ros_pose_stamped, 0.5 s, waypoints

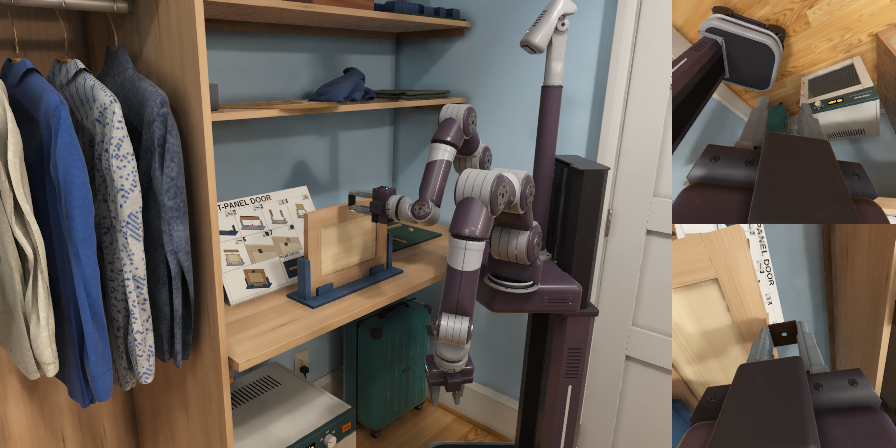R 447 -48 1167, 82 -57 1, -2 -1 100, 33. L 249 384 816, -3 -33 -94, 99 8 -6, 40. Base. Camera 466 1409 1514, 2 -96 -28, -100 -2 -1
right_pose: {position: {x: 0.4474, y: -0.0479, z: 1.1669}, orientation: {x: 0.625, y: 0.320, z: 0.337, w: 0.627}}
right_gripper: {position: 0.0334}
left_pose: {position: {x: 0.2486, y: 0.3836, z: 0.8160}, orientation: {x: 0.664, y: 0.729, z: -0.132, w: 0.103}}
left_gripper: {position: 0.0397}
base: {forward: 0.0000, left: 0.0000, turn_left: 0.000}

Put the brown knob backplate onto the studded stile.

right_pose: {position: {x: 0.4314, y: -0.0617, z: 1.1188}, orientation: {x: 0.653, y: 0.276, z: 0.269, w: 0.652}}
right_gripper: {position: 0.0004}
left_pose: {position: {x: 0.2486, y: 0.3831, z: 0.8162}, orientation: {x: 0.664, y: 0.729, z: -0.132, w: 0.102}}
base: {forward: -0.0001, left: 0.0000, turn_left: 0.000}
